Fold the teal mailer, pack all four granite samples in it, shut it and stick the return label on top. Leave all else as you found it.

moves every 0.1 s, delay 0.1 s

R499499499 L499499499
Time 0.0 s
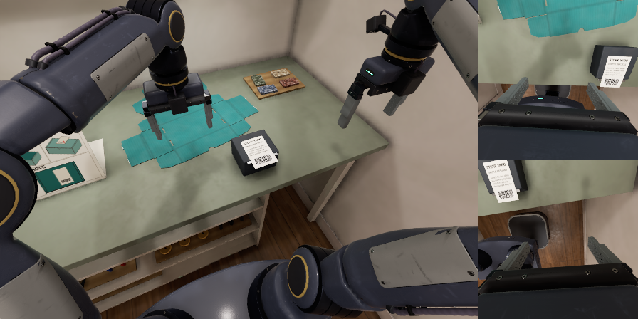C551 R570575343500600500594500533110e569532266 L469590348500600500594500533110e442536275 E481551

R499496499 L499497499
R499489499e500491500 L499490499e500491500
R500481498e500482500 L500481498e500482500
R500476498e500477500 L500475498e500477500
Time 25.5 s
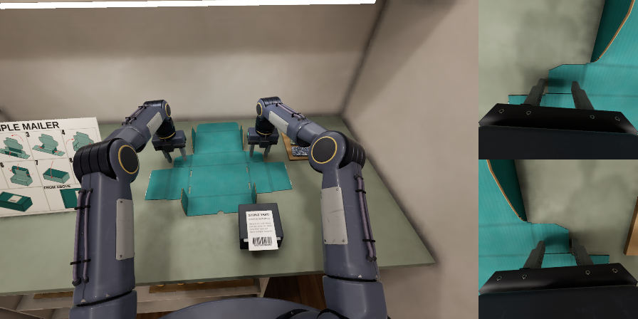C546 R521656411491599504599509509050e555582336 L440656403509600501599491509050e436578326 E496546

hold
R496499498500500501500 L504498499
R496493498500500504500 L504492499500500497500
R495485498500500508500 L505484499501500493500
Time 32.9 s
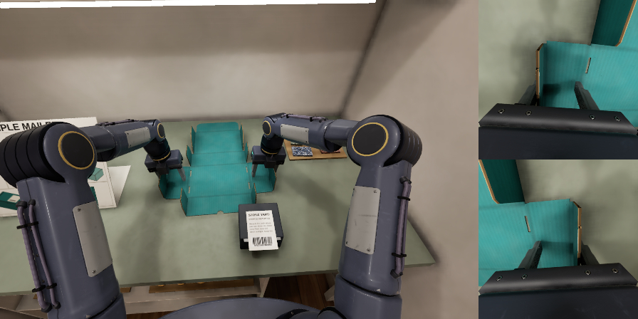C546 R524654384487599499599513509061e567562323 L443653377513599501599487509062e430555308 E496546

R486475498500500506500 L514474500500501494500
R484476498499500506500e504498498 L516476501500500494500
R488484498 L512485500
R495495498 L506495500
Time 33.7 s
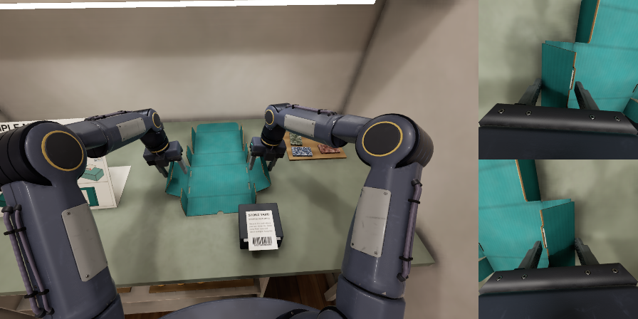C546 R522649385484599499598516508061e569562323 L444649378516599502598484509062e429554308 E496546

R512495487500500498500 L489484498500500503503
R513475475500500498497 L493454498500502502508
R511468463501500498500 L501444498501509502500
R507474458500500498492 L509455499501517503514
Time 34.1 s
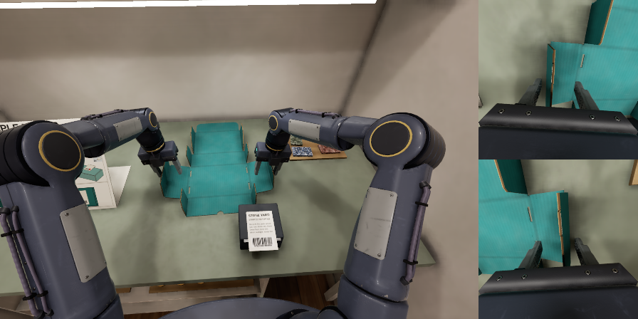C546 R527645378487599499599513509061e572554314 L441639377513599501599487507061e430550303 E496546

R503477457500500498500 L515472500501528503500
R498479459502500497483 L519487500501536502505
R484486465506500495500 L522497500502539501500
R469496473509500494488 L525502500502539501504
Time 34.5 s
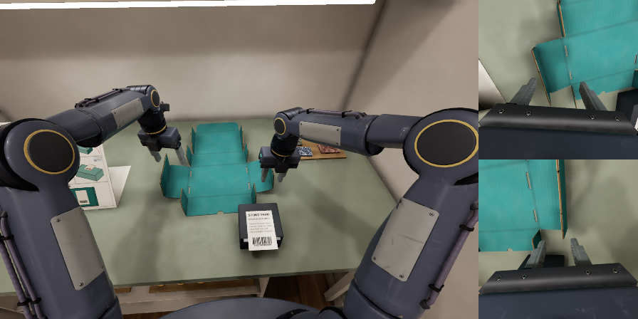C546 R528636361491600502599509509043e573543300 L447629378509600499593491465080e431550304 E496546

R466510482509500494500 L529507500502540502500
R473522488507501496493 L531510499503539503504
R483529493e485507516 L533514499503539503500
R492526497501500499500e491509517 L531519499503538503500
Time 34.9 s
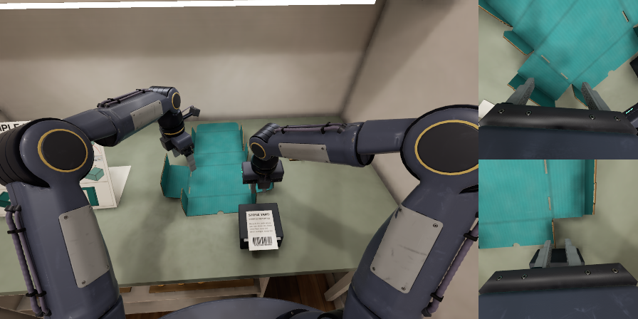C546 R515642354498599514600500509024e565542302 L459632378505600498559495419088e435552307 E496546

R497517499 L529532500502537503500
L524542501502532502500
L514542500502520501500
L506535499501509501500
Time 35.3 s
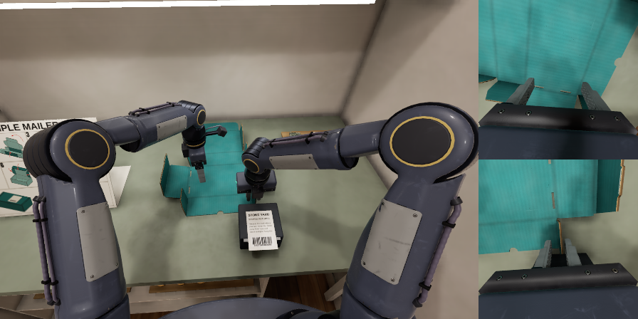C546 R514648354499599514600500509024e564544305 L470647378501600499513499401088e439558314 E496546

L501533498
L500529499
L499519499
hold
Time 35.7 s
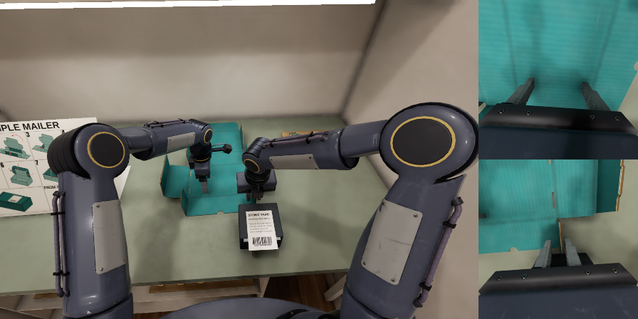C546 R514648354499599514600500509024e564544305 L471658378500600500508500400088e439562317 E496546

hold
hold
hold
hold
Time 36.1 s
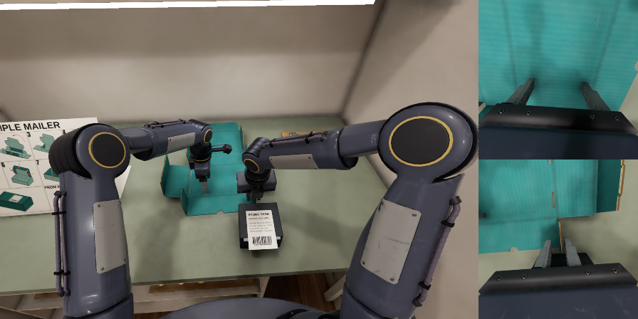C546 R514648354499599514600500509024e563544306 L471658379500600500508500400088e439562318 E496546

R500499500500500500497
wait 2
R500500499500500500497
hold
R500499500500500500497
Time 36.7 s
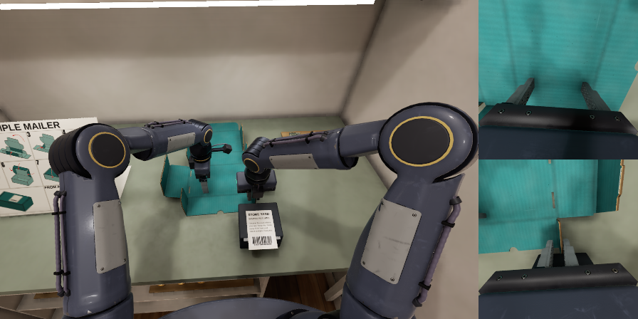C546 R514648354499599514600500509018e564544306 L471658379500600500508500400088e439562318 E496546

hold
R500499500500500500497
hold
R500500500500500500497
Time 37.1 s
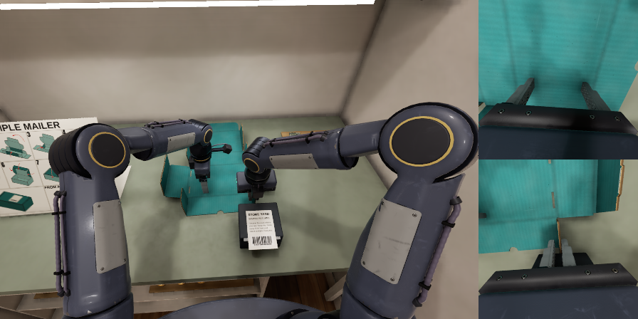C546 R514648354499599514600500509012e564544306 L471658379500600500508500400088e439562318 E496546

hold
R500500500500500500497
hold
hold
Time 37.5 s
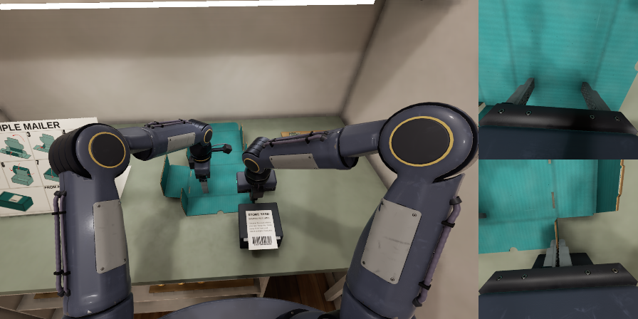C546 R514648355499599514600500509003e564544306 L471658379500600500508500400088e439562318 E496546

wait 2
R499496505499500500500
R498490516497500500500
R497487526496500500500
R497490530495500500500
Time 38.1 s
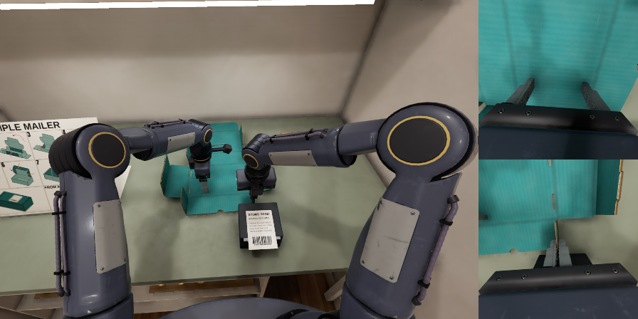C546 R514647357499599511600500509003e563545308 L471658379500600500509500400088e439562318 E496546

R496494532495500500500
R495500532496500500500
R496507533496501500500
R496513531496501500500
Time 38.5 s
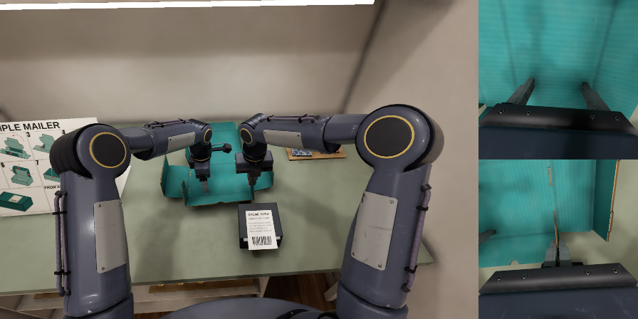C546 R513644370500600501599500510003e560554319 L471658380500600500509500400088e439562318 E496546

R497519527496501500500
R497525523496501500500
R498523516497501500500
R499515508499501500500
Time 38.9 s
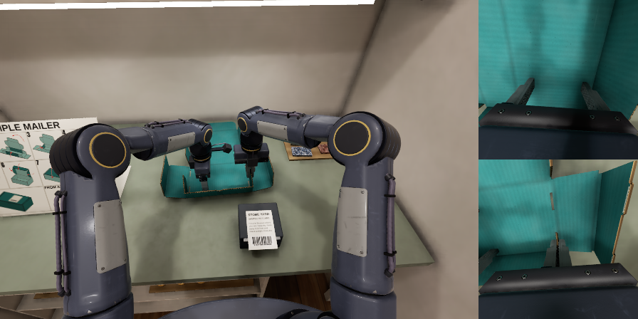C546 R512651380501600492600500510003e555564328 L471658380500600500509500400088e439562318 E496546

R499508502501501500527
hold
hold
hold
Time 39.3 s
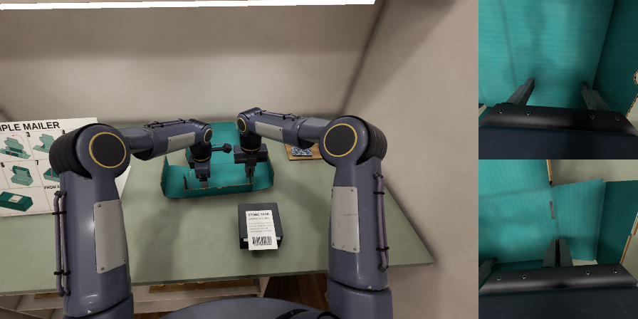C546 R511653381501600492600500509012e555565328 L471658379500600500509500400088e439562318 E496546

hold
hold
R500487497501500500503
R501465494
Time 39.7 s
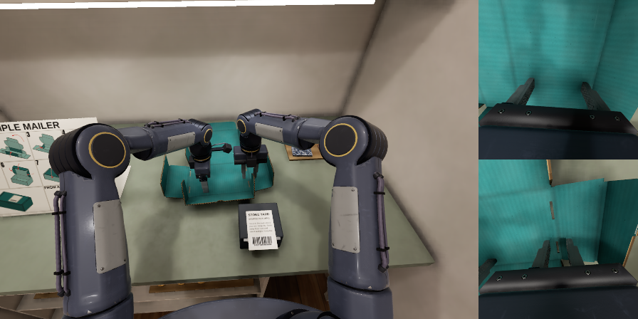C546 R511653381501600492600500509033e555564327 L471658379500600500509500400088e439562318 E496546

R501452500503500500500
R500456515506500501500
R498471533508500501500
R496487549510500501500e488518515
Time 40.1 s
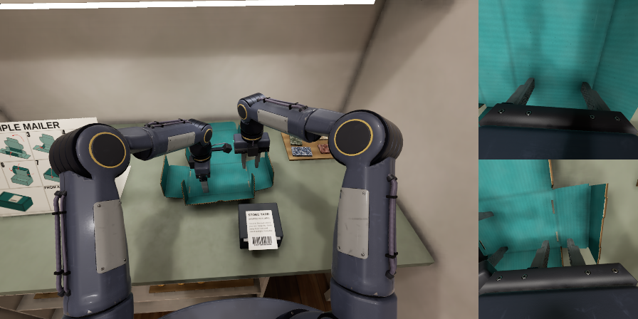C546 R512636385500600499600501509033e555559324 L471658379500600500509500400088e439562318 E496546

R495500556511500500503
R496503559511500501500
R495509556510500501500
R496520546507500500500
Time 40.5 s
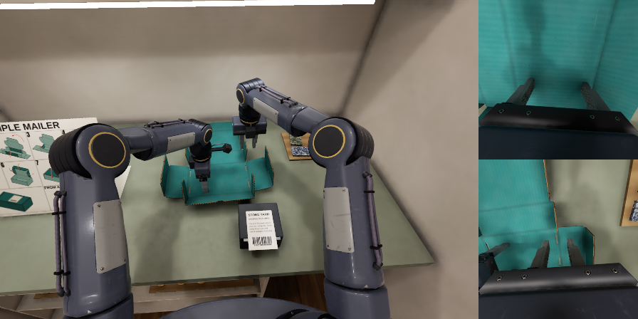C546 R510634405499599512600500509033e549568330 L471658379500600500509500400088e439562318 E496546

R496530530503500500497
R497535513500500500500
R498529503499500500500
R498515499
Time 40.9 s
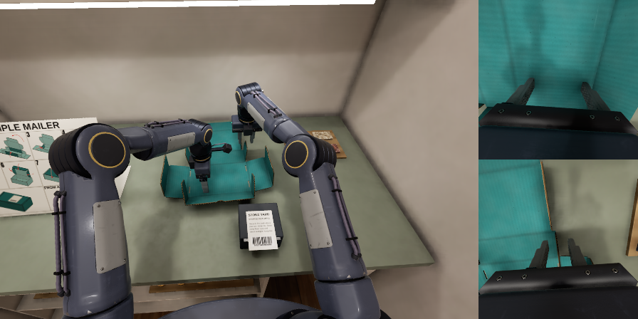C546 R508645419498599516600500509036e540584337 L471658379500600500509500400088e440562318 E496546

R499503499500500500497
hold
R500500499500500500497
hold
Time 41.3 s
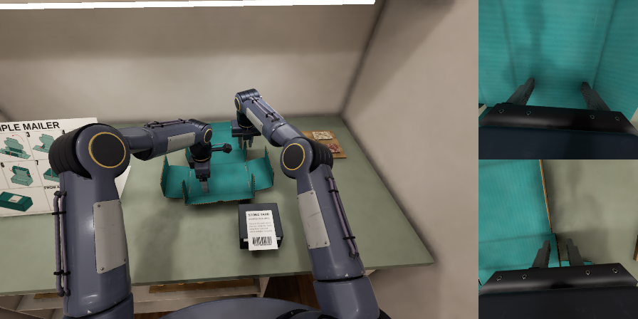C546 R508649419499599516600500509026e540586338 L471658379500600500509500400088e440562318 E496546

R500499499500500500497
hold
R500500499
hold
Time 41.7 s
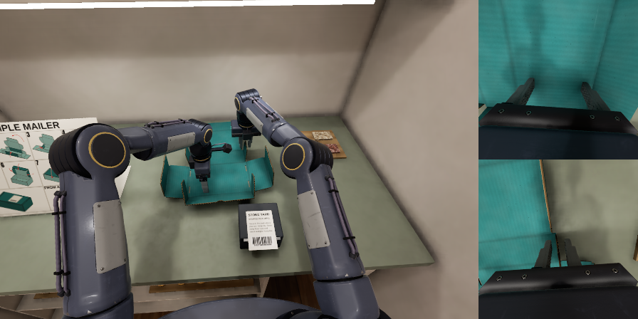C546 R508649419499599516600500509024e540586338 L471658379500600500509500400088e439562318 E496546

R499500501501499500500
R497499504503498500500
R496499504503498500497
R497499502
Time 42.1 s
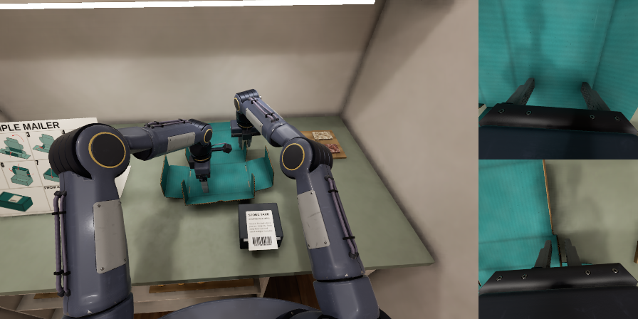C546 R507649420498598518599500511024e540586338 L471658379500600500509500400088e439562318 E496546

hold
hold
R500500499501500500497
hold
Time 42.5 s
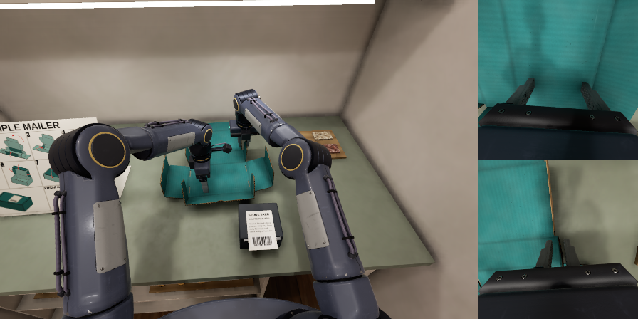C546 R506649420498598519599500511017e539586338 L471658379500600500509500400088e440562318 E496546

R501499499500500500497
hold
R500500499500500500497
R500500499
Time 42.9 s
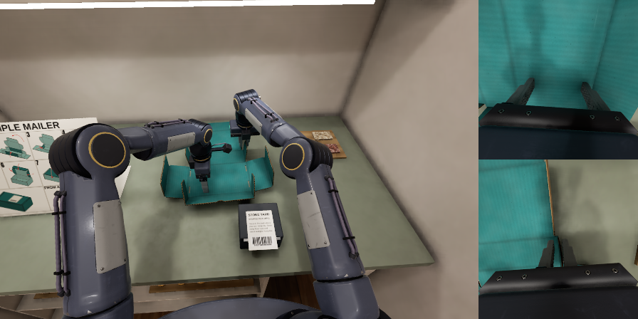C546 R507649420498598519599500511011e540585338 L471658379500600500509500400088e440562318 E496546

R500499499500500500497
hold
R500500499500500500497
hold
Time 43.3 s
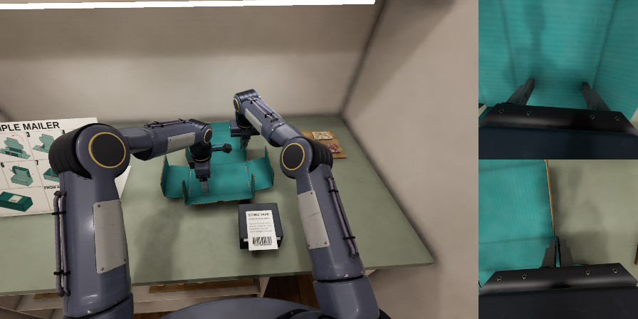C546 R507649420498598519599500511003e540585337 L471658379500600500509500400088e440562318 E496546

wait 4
R501496494498500500500
R502490484494500499500
R503485476 L500511497500500500500
R502485474502500500500
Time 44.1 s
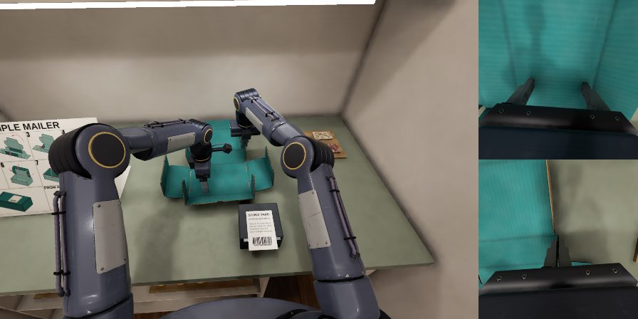C546 R507648418498599516599500511002e540584337 L471658379500600500508500400088e439562317 E496546

R501488472508499502500
R501492470511499502500e529456475
R501497469513499502500
R501503469514499502500
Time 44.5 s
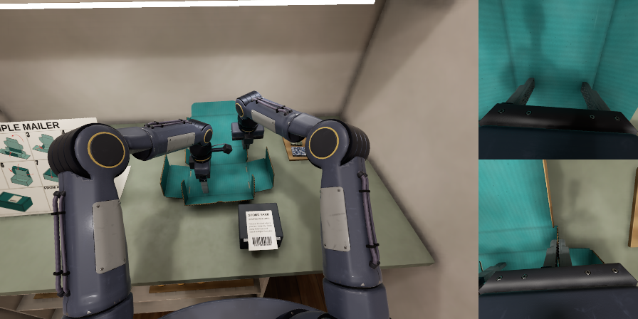C546 R509642408497595530599500510003e553562326 L471658379500600500507500400088e439562318 E496546

R501508470513499501500
R501513471513499501500
R501517473513499501500
R501520476512499501500
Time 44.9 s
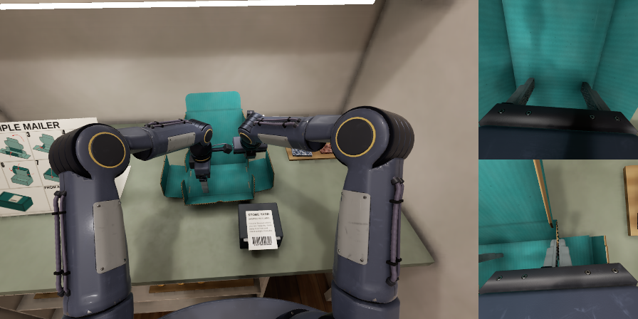C546 R510644398495586552599500510003e552550315 L471658379500600500507500400088e439562318 E496546

R500520480510499501500
R499515485506498501500
hold
hold
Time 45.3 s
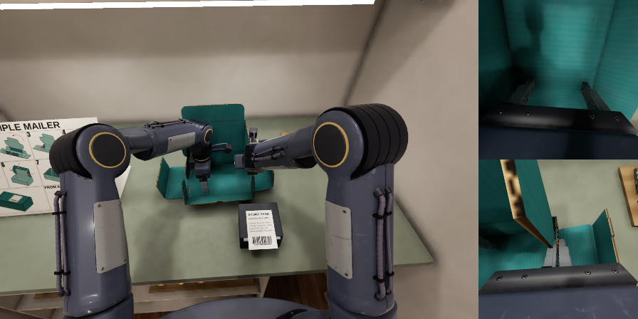C546 R510648393493577564599500511003e541546309 L471658379500600500508500400088e440562318 E496546

hold
R499508493497499500500
R499509493 L499507498501498500490
R499512494 L498487497502498500500
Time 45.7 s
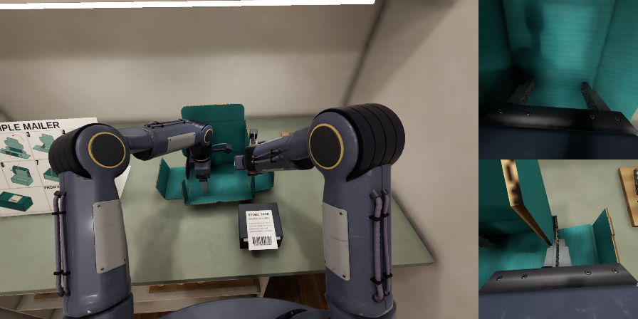C546 R510648393493577564599500511002e540545308 L471658379500600500508500400088e439562318 E496546

R499515495 L498463494504498500478
L500444489507498500500
L501441485508499501472
L501442485507499501500
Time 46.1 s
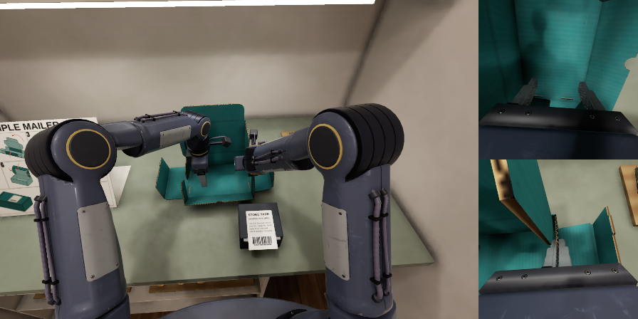C546 R510648392493577563599500511003e540546308 L471645377500600505509505401070e438554310 E496546

L502441489507500501496
L501443500506500501500
L500442510505500501497
L500442517505500500500
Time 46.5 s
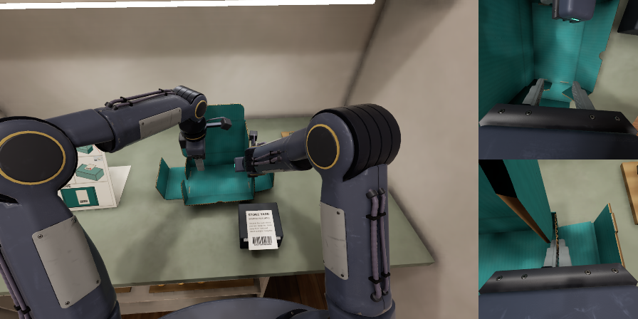C546 R510650392493577563599500511002e539546309 L471621373498599516510516402052e436543297 E496546

L500444518505500500497
L500443520505500501500
L500447523505500501494
L499462531
